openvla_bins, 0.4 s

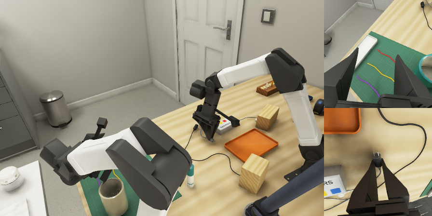R 207 124 917, -18 90 40, -68 18 -71, 15. L -167 112 717, 22 -9 97, 84 53 -14, 75. Camera 644, -8 -84 -54

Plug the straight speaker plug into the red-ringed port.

131 138 130 129 118 124 16 128 128 128 128 128 128 255
